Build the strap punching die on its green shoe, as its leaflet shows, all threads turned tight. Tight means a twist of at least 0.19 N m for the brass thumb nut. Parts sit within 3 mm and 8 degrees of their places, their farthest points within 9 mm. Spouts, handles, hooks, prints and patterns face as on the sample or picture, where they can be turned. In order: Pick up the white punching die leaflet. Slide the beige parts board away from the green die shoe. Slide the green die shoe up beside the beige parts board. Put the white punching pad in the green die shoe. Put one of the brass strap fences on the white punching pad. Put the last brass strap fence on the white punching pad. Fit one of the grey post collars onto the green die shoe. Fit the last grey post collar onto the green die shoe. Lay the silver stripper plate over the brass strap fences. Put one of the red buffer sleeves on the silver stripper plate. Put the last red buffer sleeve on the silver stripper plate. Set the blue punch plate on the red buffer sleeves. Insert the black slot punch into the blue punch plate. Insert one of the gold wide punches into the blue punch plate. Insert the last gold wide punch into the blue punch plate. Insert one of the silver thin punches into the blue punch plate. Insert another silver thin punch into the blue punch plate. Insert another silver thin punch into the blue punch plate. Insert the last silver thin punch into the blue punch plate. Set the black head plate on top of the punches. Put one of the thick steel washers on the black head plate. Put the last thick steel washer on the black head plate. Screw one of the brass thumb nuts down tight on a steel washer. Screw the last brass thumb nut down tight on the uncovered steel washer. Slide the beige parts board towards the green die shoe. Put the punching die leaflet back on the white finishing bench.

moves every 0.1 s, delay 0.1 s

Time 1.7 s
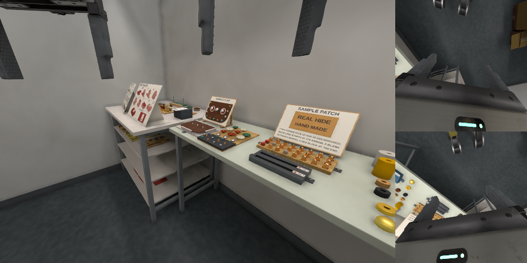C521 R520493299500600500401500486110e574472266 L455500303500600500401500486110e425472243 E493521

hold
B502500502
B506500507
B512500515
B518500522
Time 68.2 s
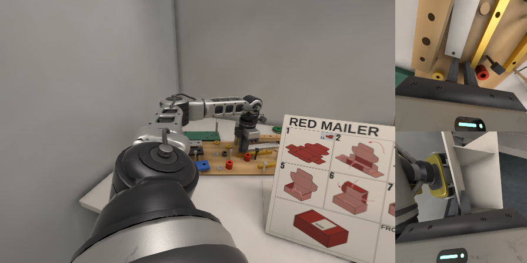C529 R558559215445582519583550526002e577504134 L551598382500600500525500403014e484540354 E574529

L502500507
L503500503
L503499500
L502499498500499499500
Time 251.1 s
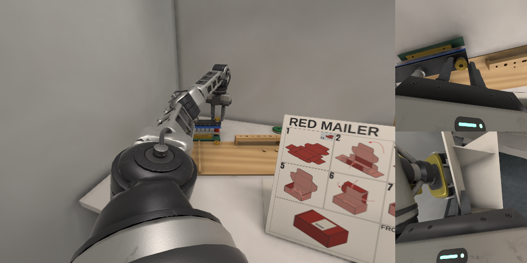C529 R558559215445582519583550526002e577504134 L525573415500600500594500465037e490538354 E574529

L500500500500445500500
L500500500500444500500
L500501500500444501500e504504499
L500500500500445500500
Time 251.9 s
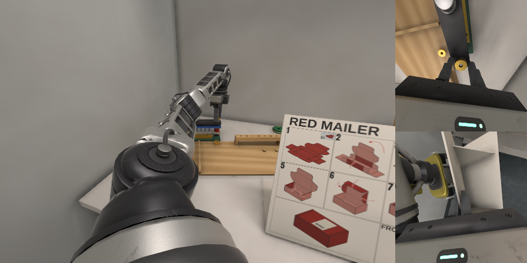C529 R558558215445582519583550526002e577504134 L525573415500600500530500596037e492539354 E574529

L500500500500445500500
L500500500500445500500
L500500500500448500500
L500500500500467500500
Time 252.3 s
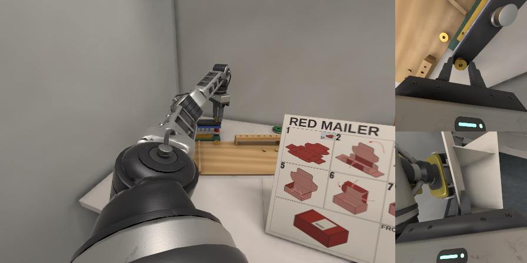C529 R558558215445582519583550526002e577504134 L525573415500600500451500587037e492539354 E574529

hold
hold
L500500500500500500494
hold
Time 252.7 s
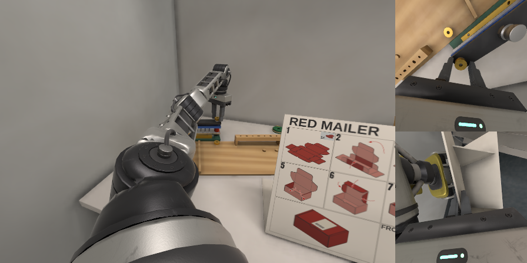C529 R558558215445582519583550526002e577504134 L525573415500600500435500576037e493540354 E574529

L500500500500500500494
hold
L499500500500500500494
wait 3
L500500500500523500500
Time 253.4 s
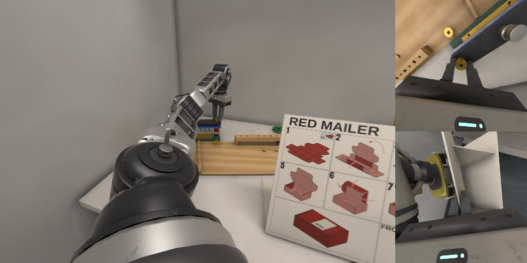C529 R558558215445582519583550526002e577504134 L525573415500600500435500576027e492540354 E574529

L500500500500545500500
L499500500500554500500
L499500501500555500500
L499500501500555500500
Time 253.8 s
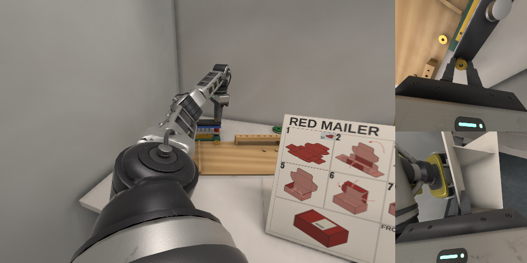C529 R558558215445582519583550526002e577504134 L525573415500600500482500598027e492539354 E574529

L499500501500555500500
L499500501500555500500
L499500501500555500500
L499500501500555500500
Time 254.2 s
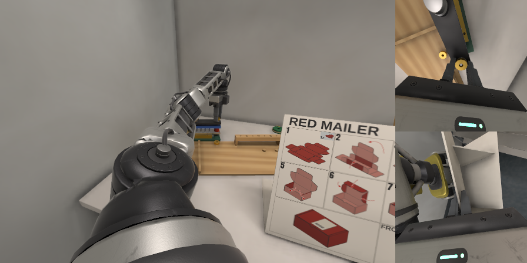C529 R558558215445582519583550526002e577504134 L525573415500600500559500581027e491539354 E574529

L499500501500555500500
L500500501500555500500
L500500501500555500500
L500500501501555500500
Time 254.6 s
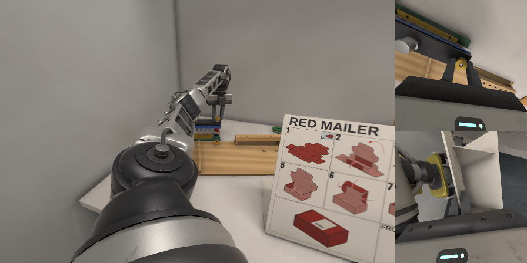C529 R558558215445582519583550526002e577504134 L525573415500600500599500512027e491538354 E574529

L500500502501555500500
L500500501500555500500
L500500501500555500500
L500500501500555500500
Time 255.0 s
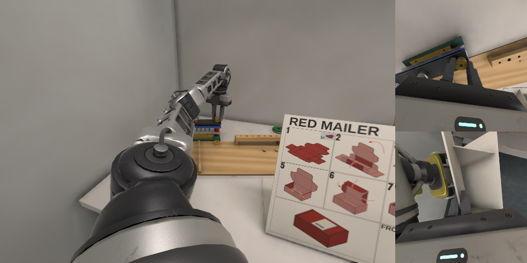C529 R558558215445582519583550526002e577504134 L525573415500600500577500437027e490537354 E574529

L500500501500555499500
L501500501500555499500
L501500501500555500500
L501500501500556500500
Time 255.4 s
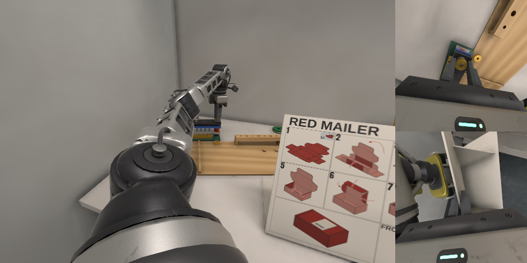C529 R558558215445582519583550526002e577504134 L525573415500600500507500400027e490537354 E574529

L501500501500556500500
L500500501500555500500
L500500500500555500500
L500500500499555500500
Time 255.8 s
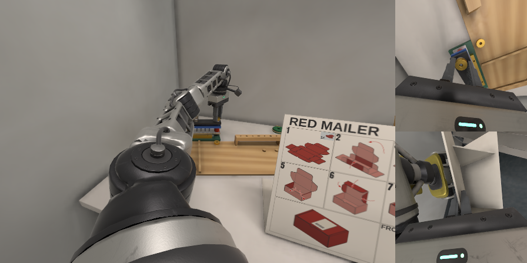C529 R558558215445582519583550526002e577504134 L525573415500600500432500427027e490536354 E574529

L500500500499555500500
L500500500500555500500
L500500500500552500500
L500500500500533500500
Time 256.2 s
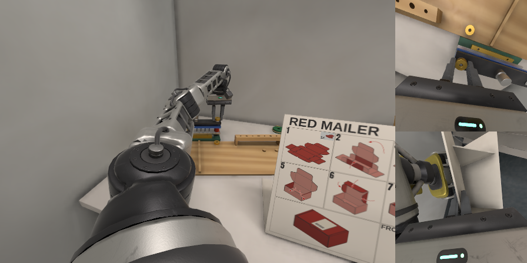C529 R558558215445582519583550526002e577504134 L525573415500600500400500499027e490536354 E574529

L500500500500512500500
hold
hold
L500500500500500500510
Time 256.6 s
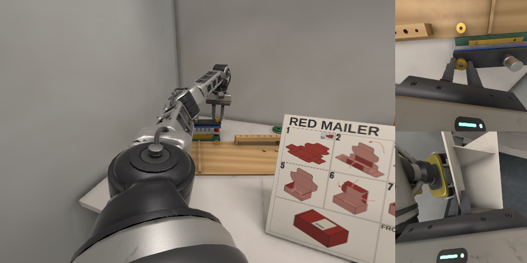C529 R558558215445582519583550526002e577504134 L525573415500600500404500528027e490536354 E574529

hold
hold
hold
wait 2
L500500500500477500500
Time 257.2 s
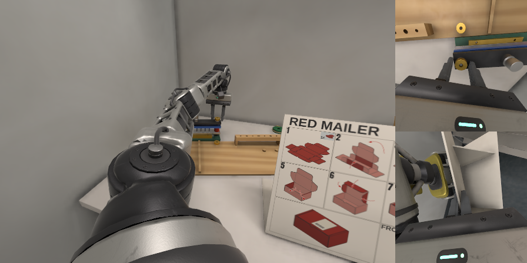C529 R558558215445582519583550526002e577504134 L525573415500600500404500528037e490536354 E574529

L500500500500455500500
L500500500500446500500
L499500500500445500500
L499500500500444500500
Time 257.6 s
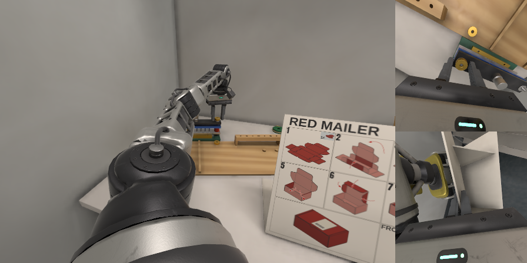C529 R558558215445582519583550526002e577504134 L525573415500600500406500466037e490536354 E574529

L500500500500444500500
L500500500500445500500
L500500500500445500500
L500500500500445500500
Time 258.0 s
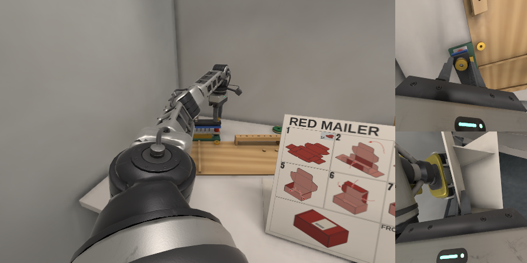C529 R558558215445582519583550526002e577504134 L525573415500600500460500408037e490537354 E574529

L500500500500445500500
L500500501500445500500
L500500501500445500500
L500500500500445500500
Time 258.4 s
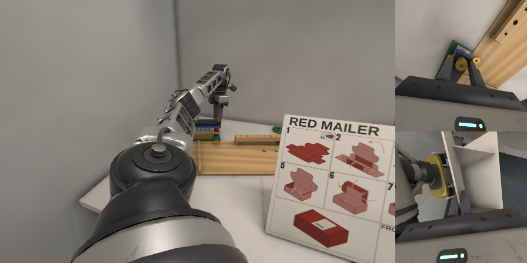C529 R558558215445582519583550526002e577504134 L525573415500600500539500408037e491537354 E574529

L500500500500445500500
L500500500500444500500
L500501500500444501500
L500500500500445501500
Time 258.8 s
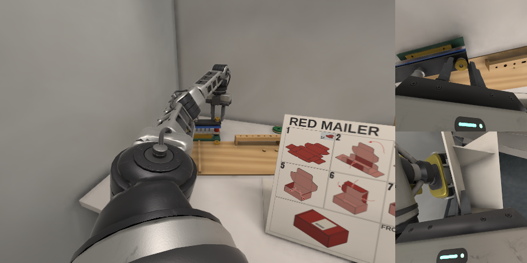C529 R558558215445582519583550526002e577504134 L525573415500600500594500466037e491537354 E574529

L500500500500445500500
L500500500501445500500
L500500500500445500500
L500500500500445500500
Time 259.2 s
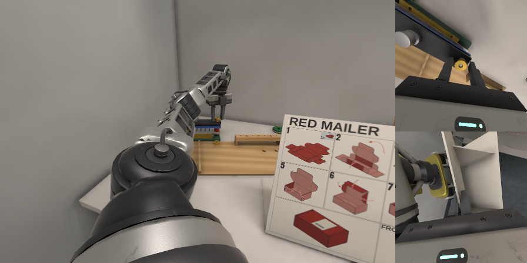C529 R558558215445582519583550526002e577504134 L525573415500600501589500545037e491538354 E574529

L500500500500445500500e504503500
L500500500500445500500
L499500500500444500500
L499500500500444500500
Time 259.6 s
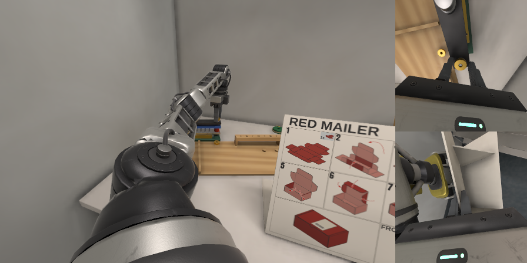C529 R558559215445582519583550526002e577504134 L525574415500600500529500596037e492539354 E574529

L500500500500445500500
L500500500500445500500
L500500500500449500500
L500500499500468500500
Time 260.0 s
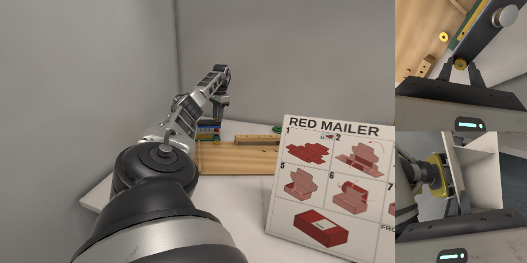C529 R558559215445582519583550526002e577504134 L525573415500600500450500587037e492540354 E574529

L500500499500488500500
L500500500
L500500500500500500494
hold
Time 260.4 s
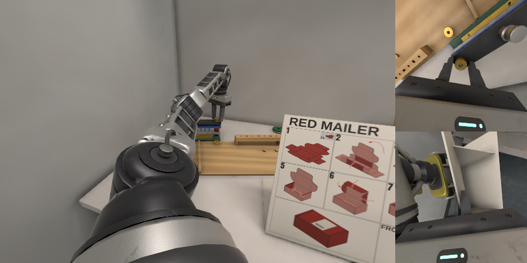C529 R558559215445582519583550526002e577504134 L525574415500600500434500575037e492540354 E574529

L500500500500500500494
hold
L499500501500500500494
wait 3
L499500501500523500500
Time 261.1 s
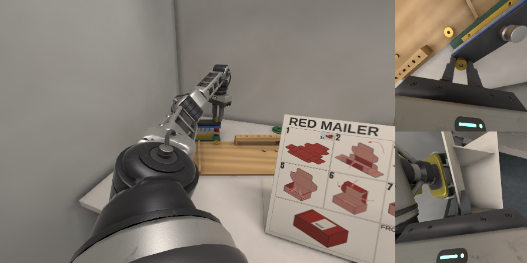C529 R558559215445582519583550526002e577504134 L525574415500600500434500575027e492540354 E574529

L499500501500546500500
L499500501500555500500
L499500501500556500500
L499500501500556500500
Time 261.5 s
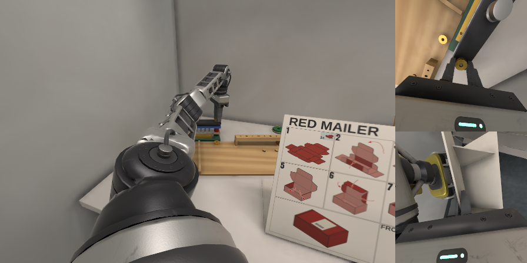C529 R558559215445582519583550526002e577504134 L525574415500600500481500598027e492539354 E574529

L499500501500556500500
L499500501500556500500
L499500501500557500500
L499500501500557500500
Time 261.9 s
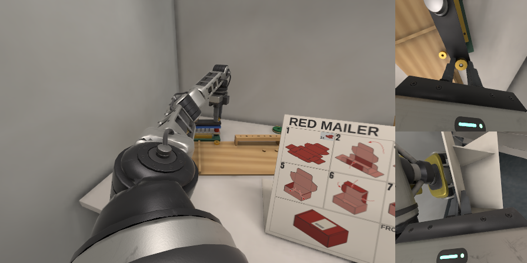C529 R558559215445582519583550526002e577504134 L525574415500600500559500581027e491539354 E574529

L499500501500556500500
L499500501500556500500
L499500502500556500500
L500500502500556500500
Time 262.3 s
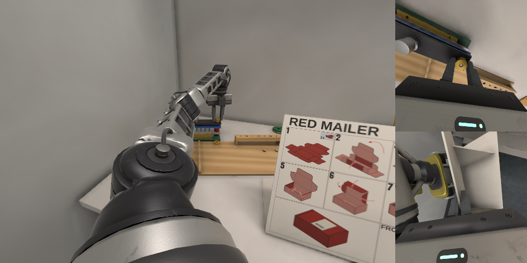C529 R558559215445582519583550526002e577504134 L525574415500600500599500512027e490538354 E574529

L500500502501557500500
L500500502501557500500
L500500502501556500500
L500500501500556499500
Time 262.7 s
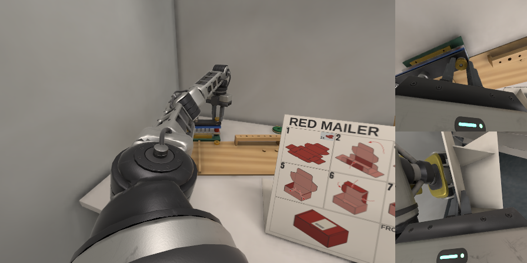C529 R558559215445582519583550526002e577504134 L525574415500600500576500435027e491538354 E574529

L500500501500557499500
L500500501500557499500
L500500501500556500500
L500500501500556500500
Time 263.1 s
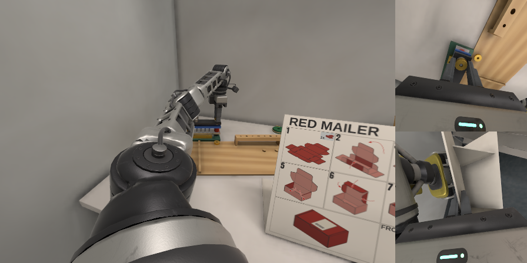C529 R558559215445582519583550526002e577504134 L525574415500600500504500400027e490537354 E574529

L500500501500552500500
L500500501500533499500
L500500501500513499500
hold
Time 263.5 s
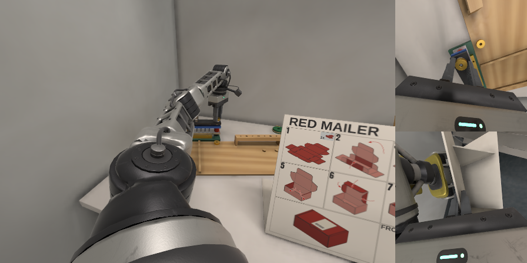C529 R558559215445582519583550526002e577504134 L525574415500600500440500420027e490537354 E574529

hold
L500500501500522500500
L500500501500545500500
L500500500500554500500
